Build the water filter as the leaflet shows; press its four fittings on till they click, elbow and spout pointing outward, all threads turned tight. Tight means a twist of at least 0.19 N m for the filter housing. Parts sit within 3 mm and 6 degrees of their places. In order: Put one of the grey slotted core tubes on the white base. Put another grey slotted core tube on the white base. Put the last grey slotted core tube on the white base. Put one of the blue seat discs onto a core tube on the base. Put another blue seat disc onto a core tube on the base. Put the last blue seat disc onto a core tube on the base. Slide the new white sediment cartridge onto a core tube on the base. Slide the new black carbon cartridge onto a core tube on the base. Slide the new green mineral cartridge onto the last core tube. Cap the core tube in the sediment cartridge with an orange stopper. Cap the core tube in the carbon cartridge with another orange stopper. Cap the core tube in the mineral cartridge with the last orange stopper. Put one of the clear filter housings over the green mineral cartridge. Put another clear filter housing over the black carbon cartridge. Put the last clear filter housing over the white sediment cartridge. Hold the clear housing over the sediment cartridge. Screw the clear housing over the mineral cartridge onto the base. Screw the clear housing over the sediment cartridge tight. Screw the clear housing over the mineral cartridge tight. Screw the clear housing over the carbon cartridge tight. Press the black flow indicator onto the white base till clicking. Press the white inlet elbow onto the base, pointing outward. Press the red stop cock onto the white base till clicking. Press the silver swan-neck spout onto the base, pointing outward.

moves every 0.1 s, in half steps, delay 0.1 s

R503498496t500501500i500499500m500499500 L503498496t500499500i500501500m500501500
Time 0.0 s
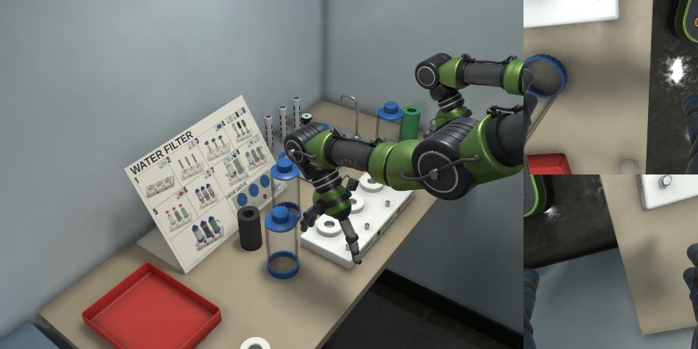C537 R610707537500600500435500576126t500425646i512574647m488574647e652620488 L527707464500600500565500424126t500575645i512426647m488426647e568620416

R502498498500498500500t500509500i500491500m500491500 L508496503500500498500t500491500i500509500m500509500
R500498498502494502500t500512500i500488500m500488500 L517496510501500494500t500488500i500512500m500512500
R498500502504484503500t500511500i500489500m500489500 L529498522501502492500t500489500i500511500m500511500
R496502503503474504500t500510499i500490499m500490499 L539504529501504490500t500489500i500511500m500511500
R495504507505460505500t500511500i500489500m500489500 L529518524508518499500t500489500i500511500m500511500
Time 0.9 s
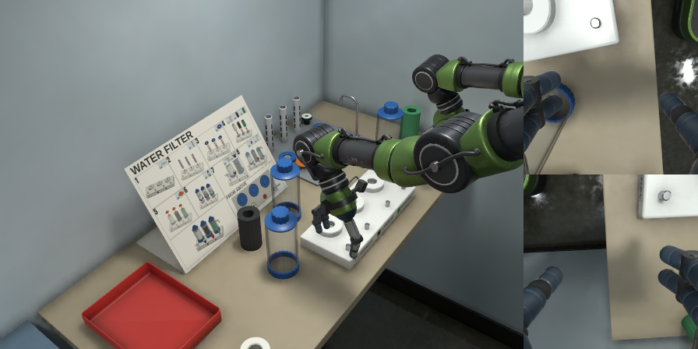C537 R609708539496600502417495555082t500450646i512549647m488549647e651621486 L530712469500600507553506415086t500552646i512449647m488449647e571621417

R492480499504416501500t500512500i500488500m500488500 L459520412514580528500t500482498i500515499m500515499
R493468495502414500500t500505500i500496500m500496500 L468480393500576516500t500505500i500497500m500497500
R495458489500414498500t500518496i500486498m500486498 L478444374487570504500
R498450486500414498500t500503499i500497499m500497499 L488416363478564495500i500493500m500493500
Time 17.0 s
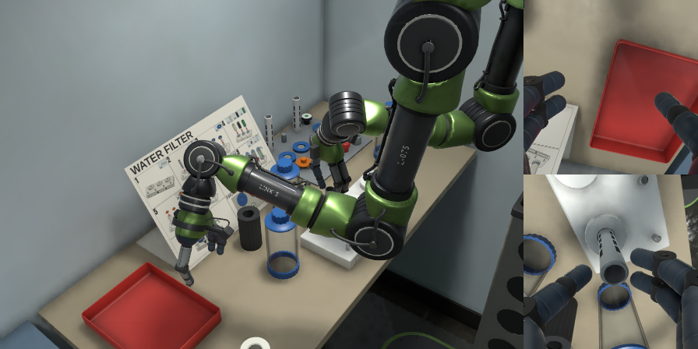C537 R530700504505600493557491419039t500472645i512528647m488528647e619665510 L458700446502600503450504413079t500549646i512452647m488452647e544665431

R468448589500522500500m500503500
R455468627500532500500
R448484652502536498500t500499500
R444498666502540498500
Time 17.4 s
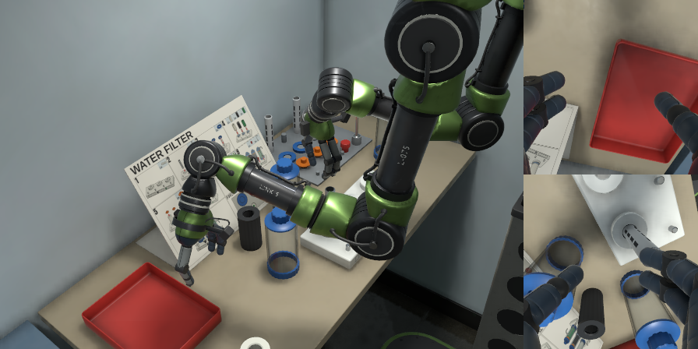C537 R524692517505600491547490413049t500467646i512533647m488533647e613665511 L458700446502600504450504413079t500549646i512452647m488452647e544665431

R443504670502540500500
R445508672504540501500
R445512674504538501500
R445514674504538501500
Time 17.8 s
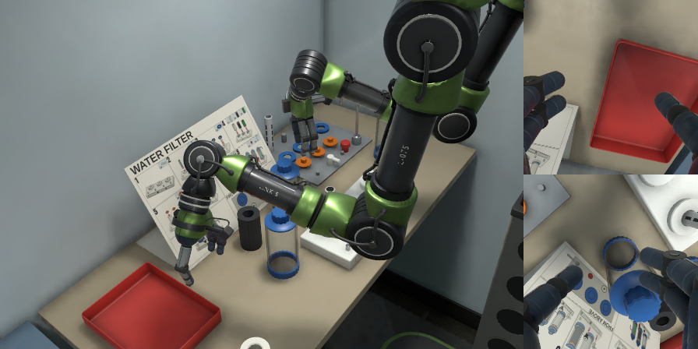C537 R515693543503600491528490404050t500466646i512533647m488533647e601662516 L458700446502600504450504413079t500549646i512452647m488452647e544665430

R445514674504538503500
R445514674504536503500
R443512672504536503500
R444514666504536503500
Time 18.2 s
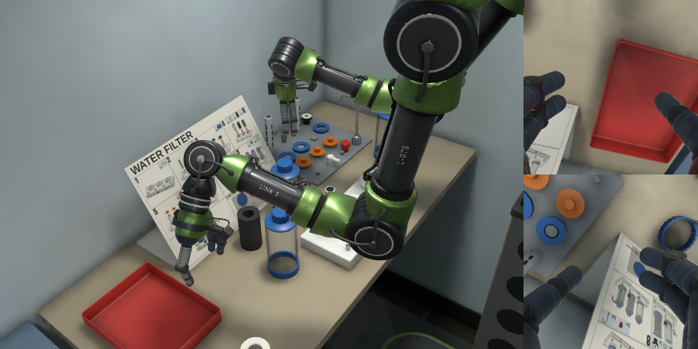C537 R506695570502600491508491401050t500466646i512533647m488533647e588656526 L458700446502600503450504413079t500549646i512452647m488452647e544665430

R445514656504534503500
R452514635504530503500
R459512612504524503500
R469508581504518503500
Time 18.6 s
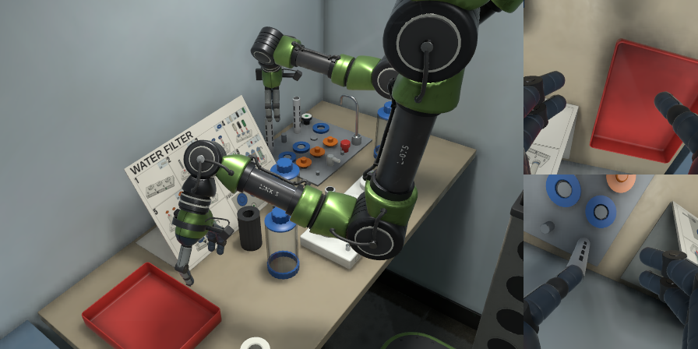C537 R497698594500600492490492401050t500466646i512533647m488533647e574645539 L458700446502600503450504413079t500549646i512452647m488452647e544665430

R481506554504512503500
R490502529
hold
hold
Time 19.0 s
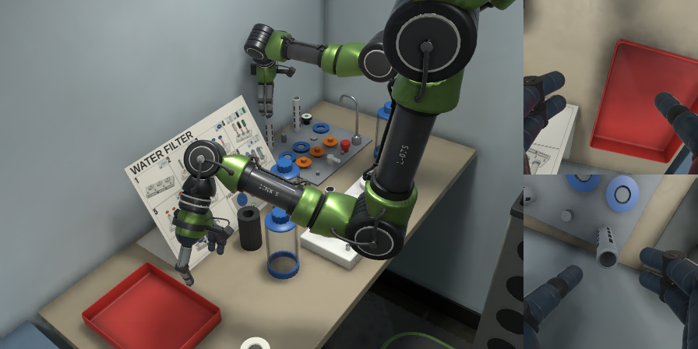C537 R494699603499600493484493402050t500466646i512533647m488533647e567637546 L458700446502600503450504413079t500549646i512452647m488452647e545665430

hold
hold
R500514500t500504500i500495500m500496500
R500530500t500505500i500494500m500495500
R500546500500500498500t500505500m500495500
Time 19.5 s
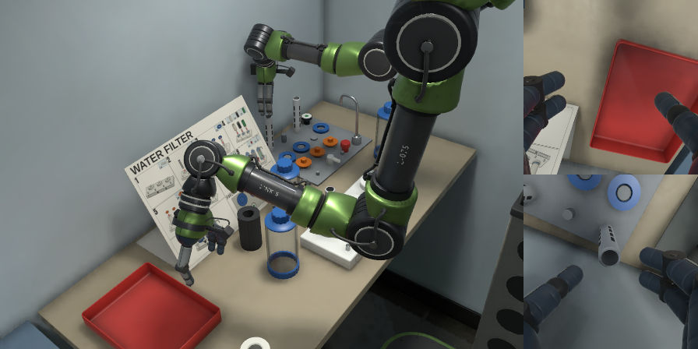C537 R494699603498600494484494402049t500467646i512533647m488532647e567636546 L458700446502600503450504413079t500549646i512452647m488452647e545665430

R500554500t500505500i500494500m500495500
R500552500t500505500i500494500m500495500
R502544500t500505500i500494500m500495500
R502532498t500505500i500494500m500495500
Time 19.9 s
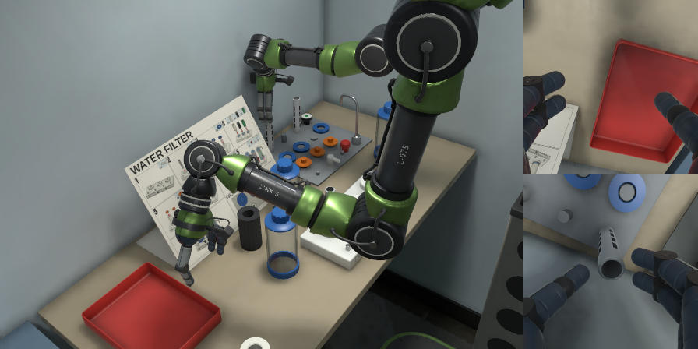C537 R493707604500600494484494402035t500473646i512525647m488526647e564633547 L458700446502600503450504413079t500549646i512452647m488452647e545665430

R504520499t500505500i500494500m500495500
Rt500505500i500494500m500495500
R504502499t500505500i500494500m500495500
Rt500505500i500494500m500495500
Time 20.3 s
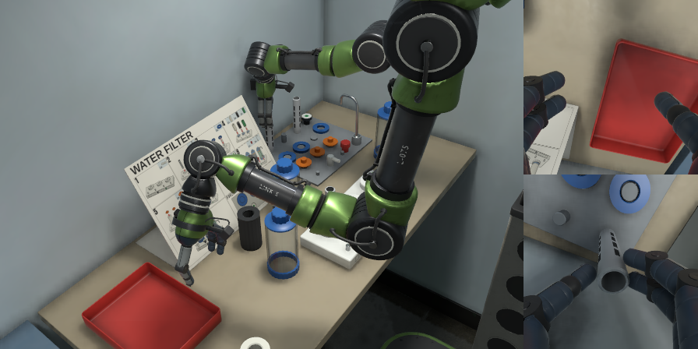C537 R493712604500600494484494402023t500479646i512518647m488520647e563632548 L458700446502600503450504413079t500549646i512452647m488452647e545665430

Rt500501500i500498499m500495500
Ri500499499m500495500
Rt500505498i500494498m500497499
Rt500514495i500488496m500493497
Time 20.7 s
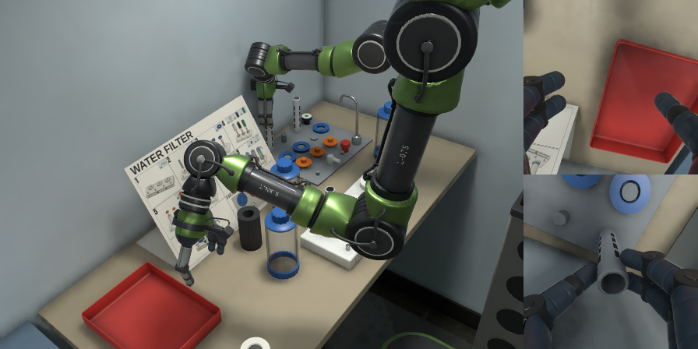C537 R493712604499600494484494402018t500481646i512517647m488515647e563632548 L458700446502600503450504413079t500549646i512452647m488452647e545665430

Rt500518493i500485495m500490496
Ri500486495m500490496
Rt500515494
hold
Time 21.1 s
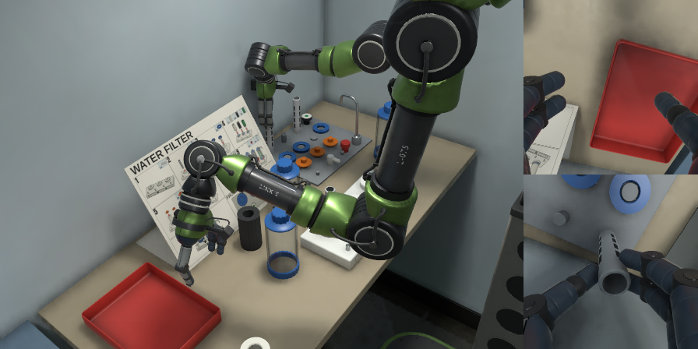C537 R493712604499600494484494402015t500484645i512516647m488515647e563632548 L458700446502600503450504413079t500549646i512452647m488452647e545665430

hold
R502484498
R502470498
R504448499
R506436497
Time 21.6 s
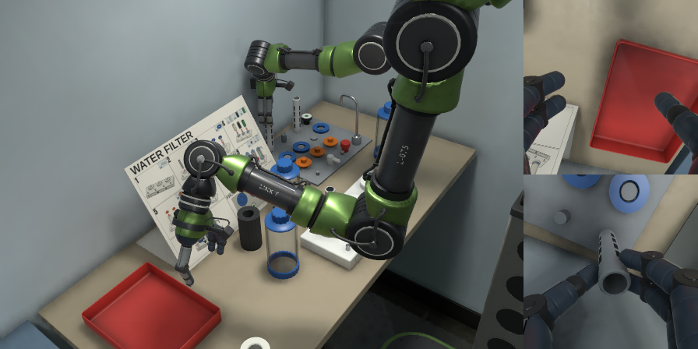C537 R493709604499600494484494402015t500483645i512516647m488515646e564632547 L458700446502600503450504413079t500549646i512452647m488452647e545665430

R517440480500498500500
R532452456500492500500
R553468420500484500500i500484494m500489495
R573476393500478500500t500517492i500483493m500487494
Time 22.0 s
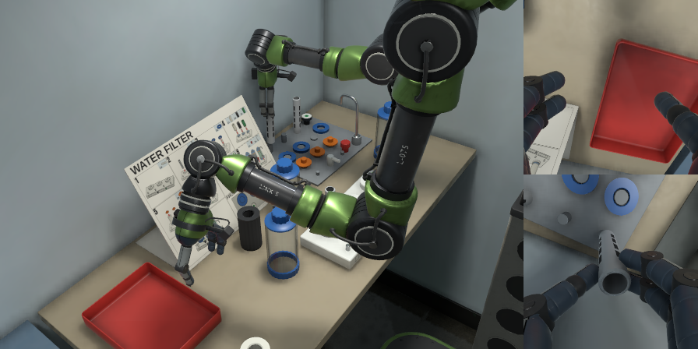C537 R495701600499600494486494401014t500483645i512516647m488515646e568638545 L458700446502600503450504413079t500549646i512452647m488452647e545665430

R586482368498474498500t500519491i500481492m500486494
R595484357498472498500t500520491m500486494
R600484352498470498500i500480492
R602484350498468498500
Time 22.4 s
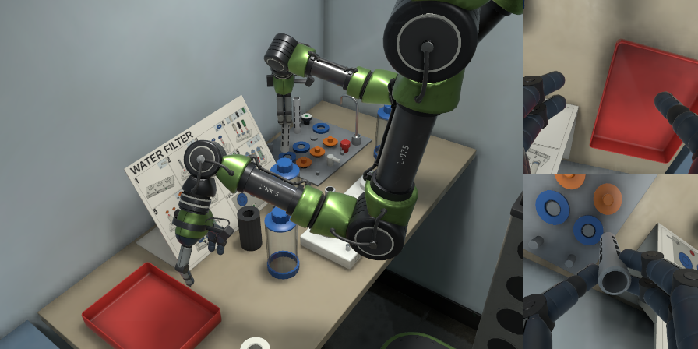C537 R508698581500600494499494400013t500484644i512516647m488513645e583653532 L458700446502600503450504413079t500549646i512452647m488452647e545665430

R602484350498468498500
R602484350496468497500
R604486352496466497500
R604488352496466497500
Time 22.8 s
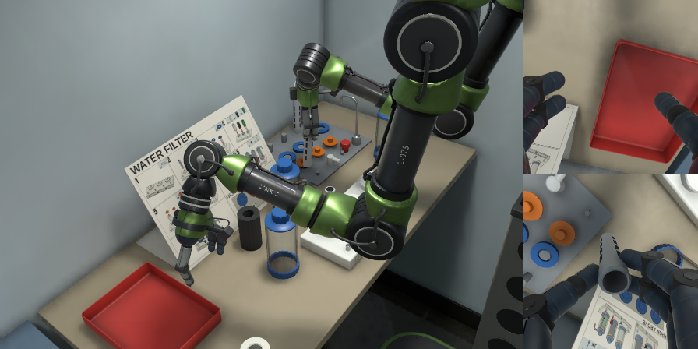C537 R523695557502600494516494401013t500484644i512516647m488513645e602662520 L458700446502600503450504413079t500549646i512452647m488452647e544665430

R601494358496466497500
R596500367498468498500
R584508386498472498500
R569516406498476498500
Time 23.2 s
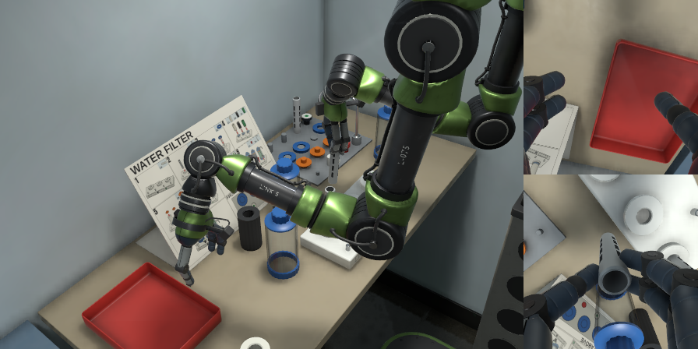C537 R538694536503600494533494406013t500484644i512516647m488513645e621665512 L458700446502600503450504413079t500549646i512452647m488452647e544665430

R551518432498482498500
R535516452498488498500
R522508473498492500500t500517493i500480492m500489496
Rt500513495i500484493m500492497
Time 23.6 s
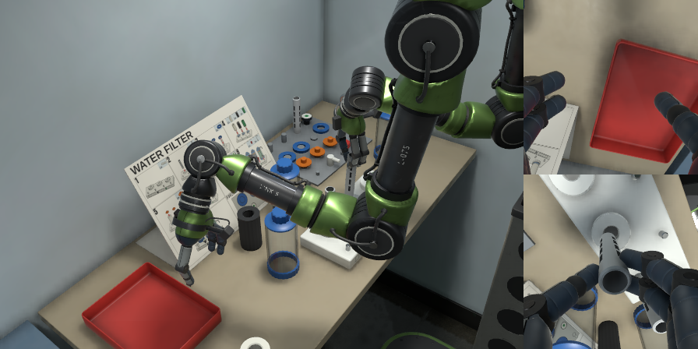C537 R546697525505600495542493409013t500484644i512516647m488513645e633665512 L458700446502600503450504413079t500549646i512452647m488452647e544665431

hold
R502500498
hold
hold
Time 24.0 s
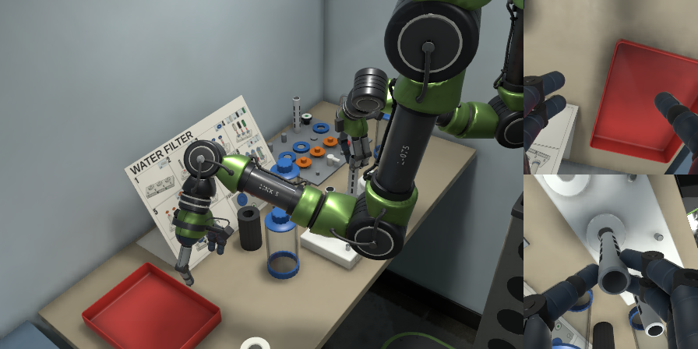C537 R547697524505600494543492410014t500484645i512516647m488513646e634665512 L458700446502600503450504413079t500549646i512452647m488452647e544665431

hold
R502508498502500498500
R502516498506500497500
R502522498
R502524498
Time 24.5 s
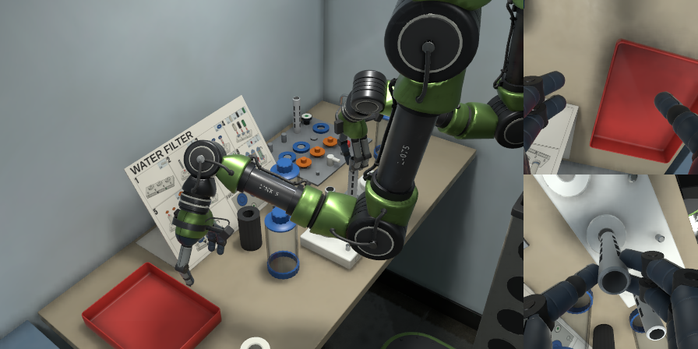C537 R547699524506600496543493410014t500484645i512516647m488513646e634665512 L458700446502600503450504413079t500549646i512452647m488452647e544665431

R502524500
R502524498
R502522500
R502520500
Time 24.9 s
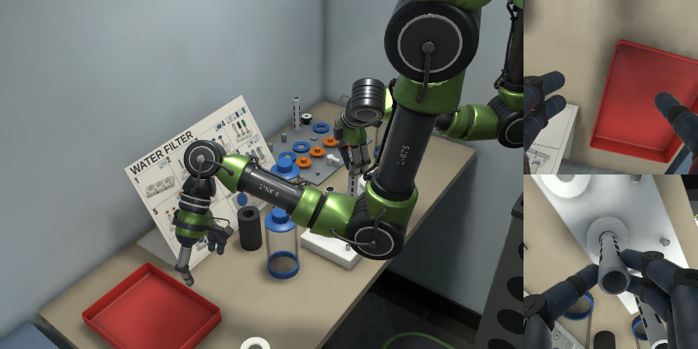C537 R547703524507600497543494410014t500484645i512516647m488513646e635665512 L458700446502600503450504413079t500549646i512452647m488452647e544665431

hold
hold
R502502498
hold
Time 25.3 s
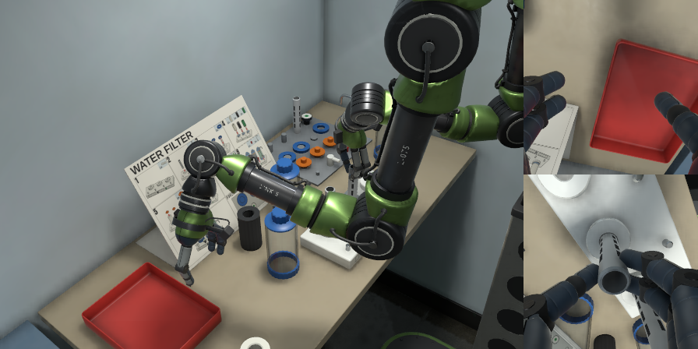C537 R547705524507600497543494410014t500484645i512516647m488513646e635665512 L458700446502600503450504413079t500549646i512452647m488452647e544665431

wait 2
R502498500t500507498i500491497m500496499
R502496500t500500501i500499500m500499500
R502494500t500499500i500501500m500501500
R502492500t500498500i500503500m500503500
R502480498t500497499i500504500m500504500
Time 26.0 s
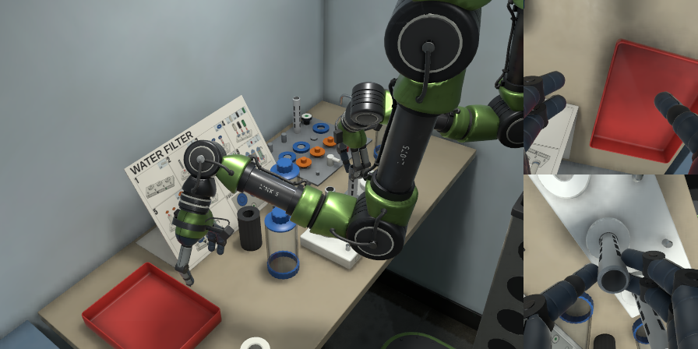C537 R547704524506600497543494410017t500482646i512518648m488514646e635665512 L458700446502600503450504413079t500549646i512452647m488452647e544665431

R502466500t500492499i500509499m500509500
R499446506500502500500t500484500i500515499m500517500
R495434522500504500500t500487500i500512499
R485438556500512500500
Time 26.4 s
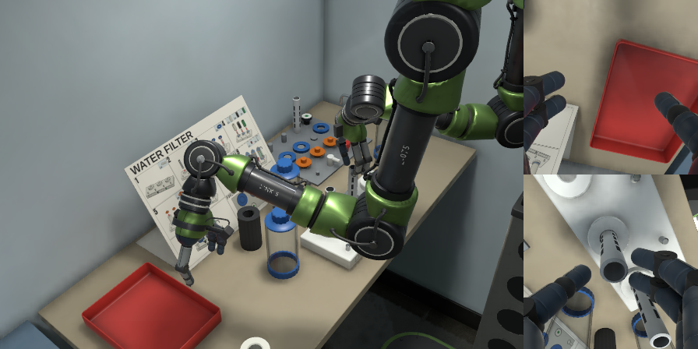C537 R546699524506600497543494410040t500471645i512529647m488527646e634665512 L458700446502600503450504413079t500549646i512452647m488452647e544665431

R471450595500518500500i500502500m500504500
R458470634500526500500
R451486659500530500500
R449498673500532502500
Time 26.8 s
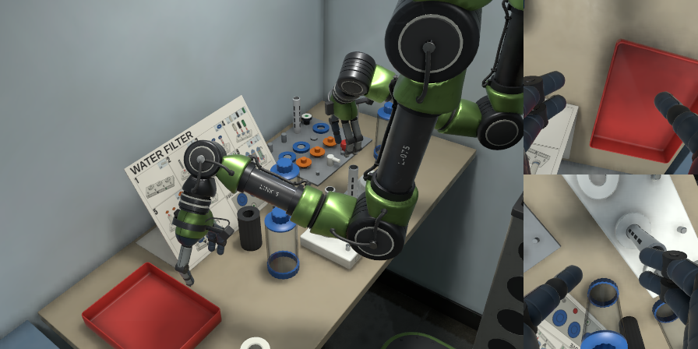C537 R542692539506600495534494406050t500466645i512533647m488533646e626665512 L458700446502600504450504413079t500549646i512452647m488452647e544665431

R448506679502532502500
R450510681502530502500
R452512681504530503500t500500501
R454514682504530503500
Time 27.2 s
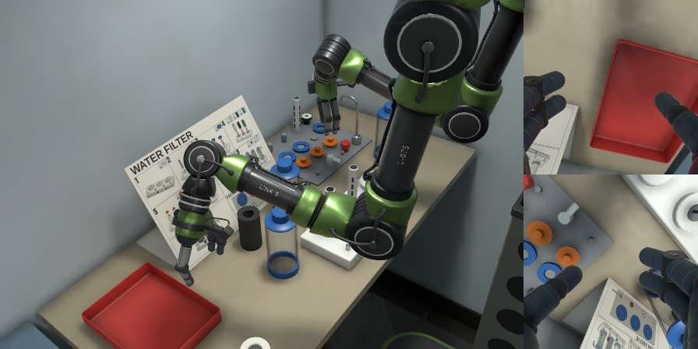C537 R533693566505600494517493402050t500466645i512533647m488533646e611664518 L458700446502600503450504413079t500549646i512452647m488452647e544665430

R454514682504530503500
R454514682504528503500
R454512682502528502500
R457512678501526504500
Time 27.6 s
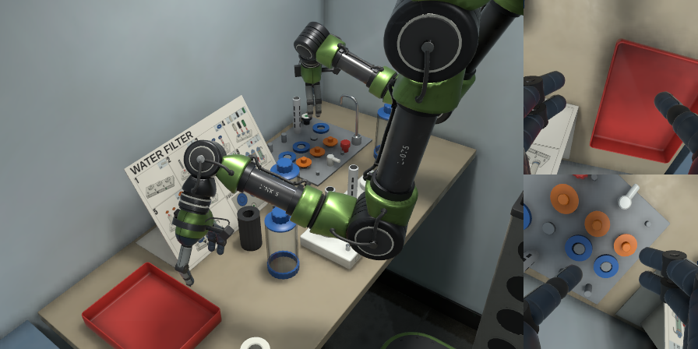C537 R526695594503600494502494400050t500466646i512533647m488533646e596659531 L458700446502600503450504413079t500549646i512452647m488452647e544665430

R460512668501526504500
R467514647503522504500
R474512622503518504500
R480510588503514504500
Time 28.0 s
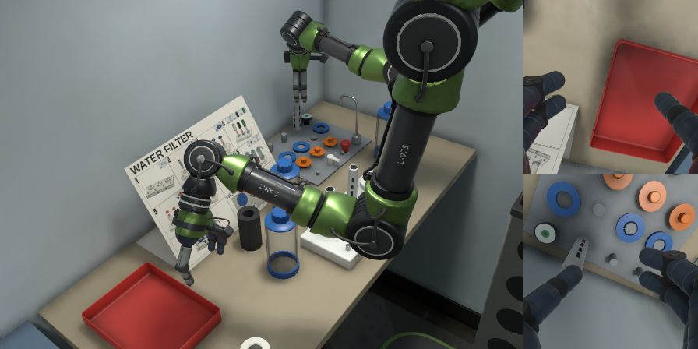C537 R519697620501600493489493401050t500466646i512533647m488533646e583647548 L458700446502600503450504413079t500549646i512452647m488452647e544665430

R486508559
R492504531
hold
hold
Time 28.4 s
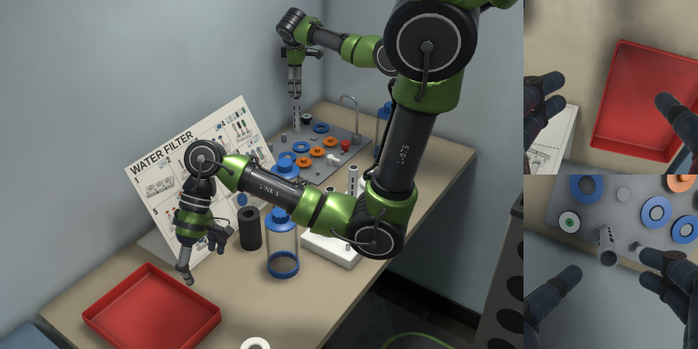C537 R517699630499600494484494401050t500466646i512533647m488533646e578639556 L458700446502600503450504413079t500549646i512452647m488452647e545665430

hold
hold
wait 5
R500514500t500506500i500495500m500496501
R500530500498502500500
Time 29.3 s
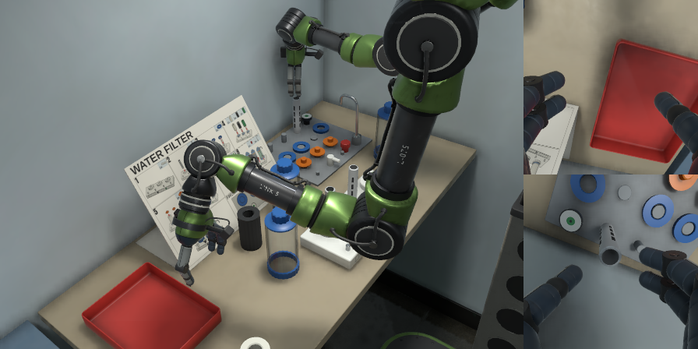C537 R517699630499600494484494401050t500466646i512533647m488533646e578639556 L458700446502600503450504413079t500549646i512452647m488452647e545665430

R500546498t500506500i500495500m500495500
R502554498t500506500i500495500m500494500
R502552498t500506500i500495500m500494500
R502544498t500506500i500495500m500495500
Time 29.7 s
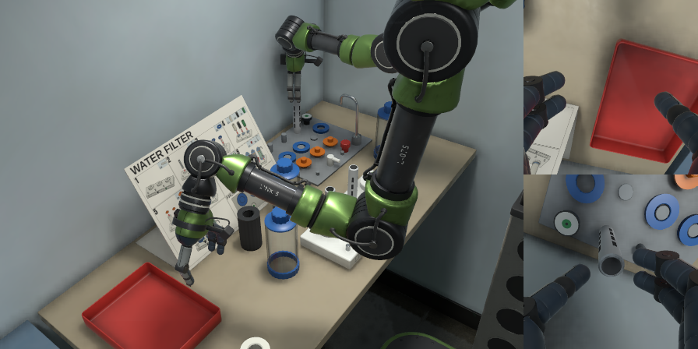C537 R516706630499600493483493402036t500474646i512527647m488527647e577637557 L458700446502600503450504413079t500549646i512452647m488452647e545665430

R502532498t500506500i500495500m500495500
R502520498t500506500i500495500m500494500
Rt500506500i500495500m500495500
Rt500506500i500495500m500494500
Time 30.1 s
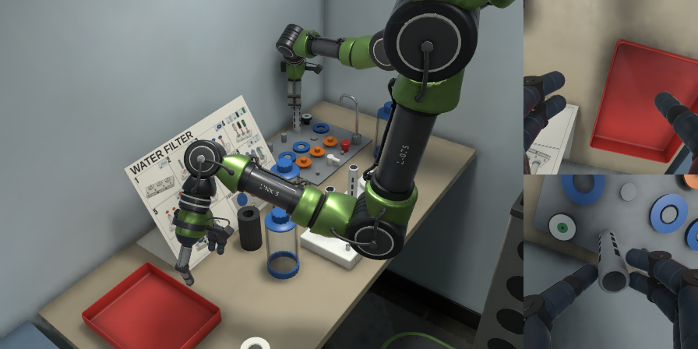C537 R516711630499600493483493402022t500481646i512521647m488520647e576636558 L458700446502600503450504413079t500549646i512452647m488452647e545665430

Rt500506500i500495500m500494500
Rt500502499i500499499m500499499
Rt500509495i500493497m500494497
Rt500517492i500487495m500488495
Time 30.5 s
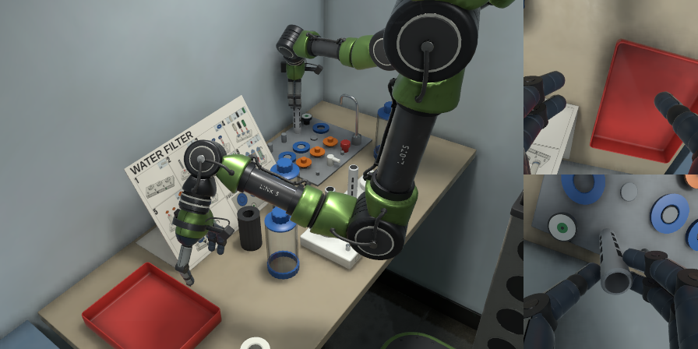C537 R516712630499600494483494402018t500484646i512519647m488518647e576636558 L458700446502600503450504413079t500549646i512452647m488452647e545665430

Rt500522489i500483493m500484493
Rt500520491i500482494m500484494
Ri500482493
hold
hold
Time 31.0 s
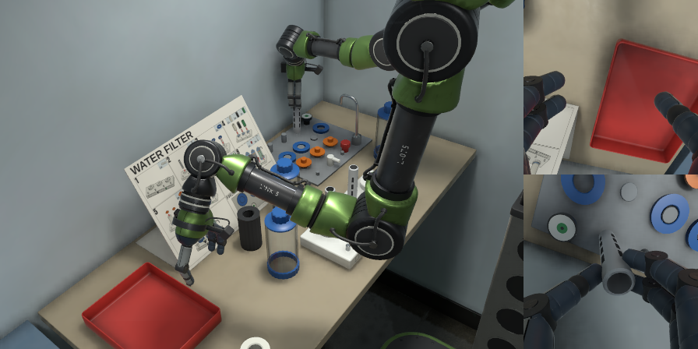C537 R516712630499600494483493402014t500486644i512519646m488516646e576636558 L458700446502600503450504413079t500549646i512452647m488452647e545665430

hold
R502484498
R502470498
R502448498
R505436495
R515438476500498500500
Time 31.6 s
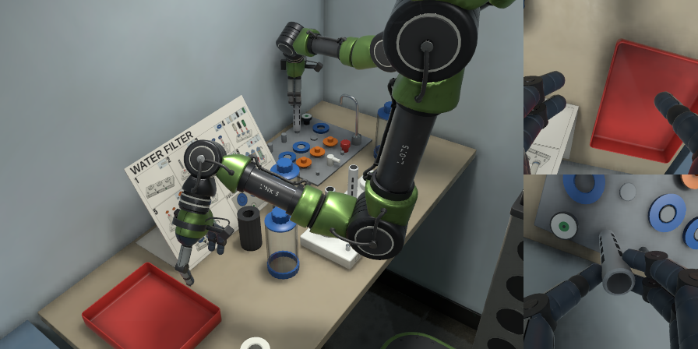C537 R516708630499600494483494402014t500486644i512518646m488516646e577637558 L458700446502600503450504413079t500549646i512452647m488452647e545665430

R529452451498496500500
R547468417498492500500
R563478387498490500500
R576482363498490500500
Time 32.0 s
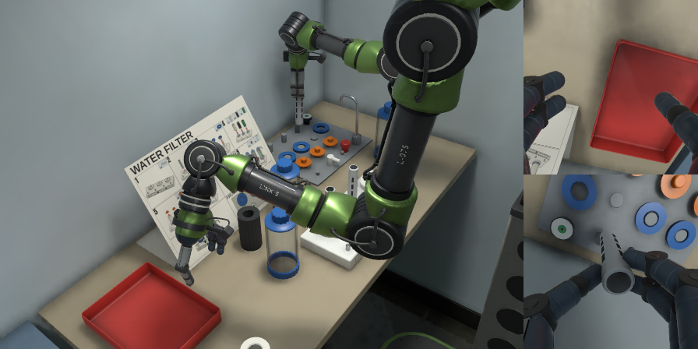C537 R519700624499600494485493401013t500487644i512519646m488516646e582644552 L458700446502600503450504413079t500549646i512452647m488452647e545665430

R584484350498488500500
R589484342498488500500
R592484341496488499500
R592484341496486499500
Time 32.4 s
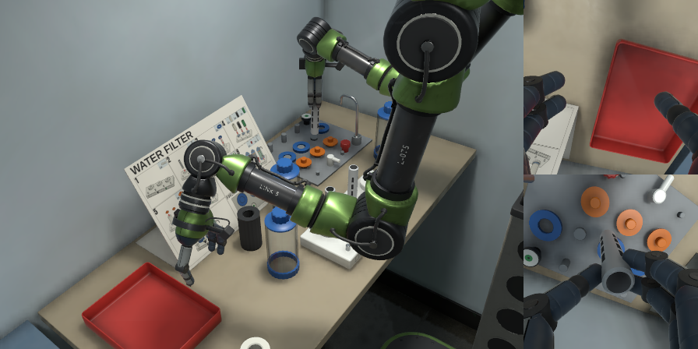C537 R531698603499600493491493401013t500487644i512519646m488515646e596657536 L458700446502600503450504413079t500549646i512452647m488452647e544665430

R591484343496486499500
R591486345496486497500
R591488345496486497500
R590494350494486497500
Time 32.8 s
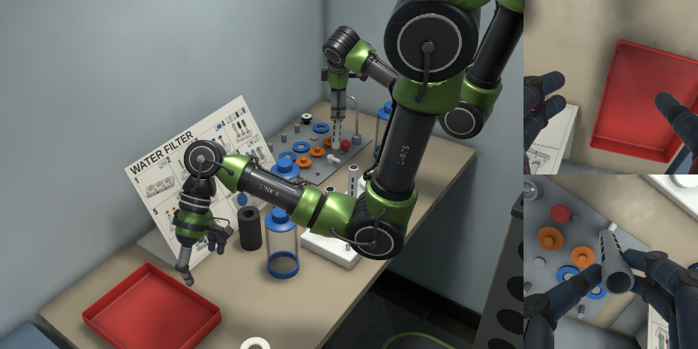C537 R545695578499600492498492400013t500487644i512519646m488515646e614664520 L458700446502600503450504413079t500549646i512452647m488452647e544665430

R585500360494486499500
R574510379496486499500
R562516399496488499500
R546518427498492500500
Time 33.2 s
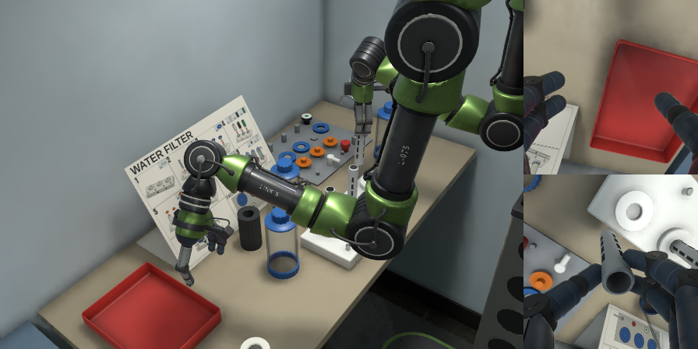C537 R558695556500600491505491401013t500487644i512519646m488515646e632665509 L458700446502600503450504413079t500549646i512452647m488452647e544665431

R531514452498494500500
R518508472t500518492i500481493m500486495
hold
hold
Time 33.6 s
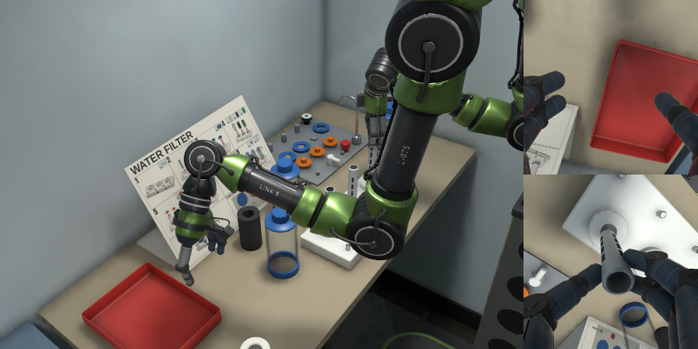C537 R563697546501600490509490401013t500487644i512519646m488515646e642664506 L458700446502600503450504413079t500549646i512452647m488452647e544665431

hold
hold
R502508498
R502516498502500498500
R502522498
